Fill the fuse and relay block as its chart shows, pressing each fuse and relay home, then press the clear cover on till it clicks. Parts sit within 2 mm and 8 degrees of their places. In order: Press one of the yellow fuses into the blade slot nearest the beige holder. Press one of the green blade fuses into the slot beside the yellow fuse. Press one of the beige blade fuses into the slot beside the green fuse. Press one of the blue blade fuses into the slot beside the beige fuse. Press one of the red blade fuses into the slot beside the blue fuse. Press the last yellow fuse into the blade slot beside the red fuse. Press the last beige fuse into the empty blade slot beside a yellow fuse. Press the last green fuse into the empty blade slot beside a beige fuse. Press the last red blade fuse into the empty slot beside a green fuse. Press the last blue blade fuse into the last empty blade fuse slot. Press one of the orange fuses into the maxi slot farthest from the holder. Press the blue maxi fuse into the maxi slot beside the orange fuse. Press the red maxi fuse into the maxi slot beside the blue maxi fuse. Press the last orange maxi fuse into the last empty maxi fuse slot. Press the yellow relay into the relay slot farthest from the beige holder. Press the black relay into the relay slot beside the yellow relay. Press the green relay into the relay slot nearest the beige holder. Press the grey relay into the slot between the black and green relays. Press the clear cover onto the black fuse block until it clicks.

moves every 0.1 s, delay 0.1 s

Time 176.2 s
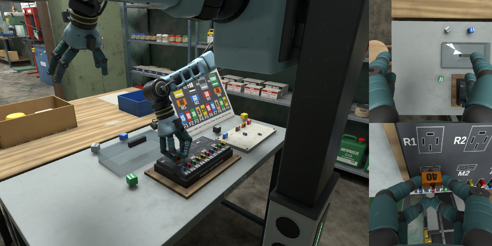C522 R496599421533592481566492575022t518483630i519521631m481505626r481495626e535526478 L428530417467589531567500574111t519566631i519434631m481434631r481566631e451482324

hold
hold
R501503500
R501505500
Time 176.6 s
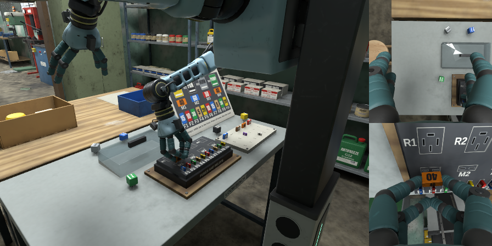C522 R496599421533592481566492575022t518483630i519521631m481505626r481495626e535526477 L428530416467589531567500574111t519566631i519434631m481434631r481566631e451482324

R502507500
R502508500
R502509500
R502509500
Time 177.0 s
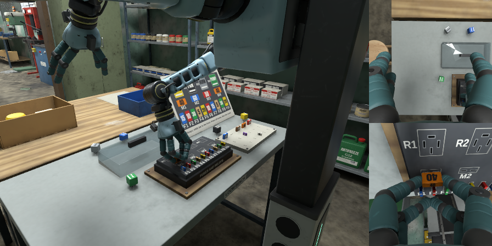C522 R496601421533592481566492575022t518483630i519522631m481505626r481495626e535526477 L428530416467589531567500574111t519566631i519434631m481434631r481566631e451482324

R502508501t501523490i501460476r500523485
Rt501518493i501467484m500482489r500518489
R502502501t500506498i500488496m500494497r500506497
R502499501t500499500i500501500m500501500r500499500
Rt500497500i500503500m500503500r500497500
